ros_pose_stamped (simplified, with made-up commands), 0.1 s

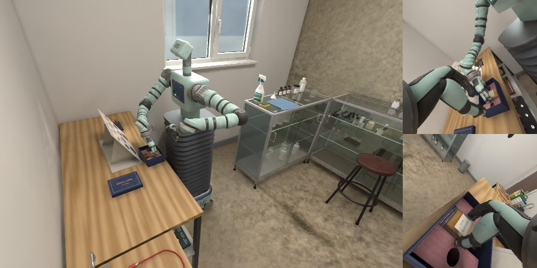R 359 168 45, -1 2 -100, -6 100 2, 52, tips 13 7 105, 18 72 105, 3 72 105. L 277 309 232, 11 -32 -94, -31 89 -34, 33, tips 12 0 104, 16 -27 85, 1 -64 103. Base. Camera 698 1247 864, -48 -71 -51, -84 54 5
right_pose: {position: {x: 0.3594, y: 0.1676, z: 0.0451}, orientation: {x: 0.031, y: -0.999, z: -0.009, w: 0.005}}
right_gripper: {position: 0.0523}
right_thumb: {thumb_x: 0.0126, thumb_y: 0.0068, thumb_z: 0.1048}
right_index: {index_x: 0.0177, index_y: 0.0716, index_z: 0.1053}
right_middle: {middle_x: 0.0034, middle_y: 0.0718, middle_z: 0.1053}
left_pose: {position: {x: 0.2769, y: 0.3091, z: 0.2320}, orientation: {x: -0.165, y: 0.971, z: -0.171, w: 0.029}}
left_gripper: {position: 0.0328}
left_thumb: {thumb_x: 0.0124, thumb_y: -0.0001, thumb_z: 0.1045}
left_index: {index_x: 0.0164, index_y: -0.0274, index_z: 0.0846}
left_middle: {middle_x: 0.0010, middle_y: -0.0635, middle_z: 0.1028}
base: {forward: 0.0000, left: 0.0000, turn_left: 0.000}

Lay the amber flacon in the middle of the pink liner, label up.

right_pose: {position: {x: 0.3594, y: 0.1678, z: 0.0455}, orientation: {x: 0.031, y: -0.999, z: -0.009, w: 0.005}}
right_gripper: {position: 0.0541}
right_thumb: {thumb_x: 0.0126, thumb_y: 0.0054, thumb_z: 0.1048}
right_index: {index_x: 0.0177, index_y: 0.0732, index_z: 0.1053}
right_middle: {middle_x: 0.0034, middle_y: 0.0725, middle_z: 0.1053}
left_pose: {position: {x: 0.2771, y: 0.3094, z: 0.2319}, orientation: {x: -0.165, y: 0.971, z: -0.171, w: 0.029}}
left_gripper: {position: 0.0326}
left_thumb: {thumb_x: 0.0126, thumb_y: 0.0001, thumb_z: 0.1045}
left_middle: {middle_x: 0.0008, middle_y: -0.0626, middle_z: 0.1026}
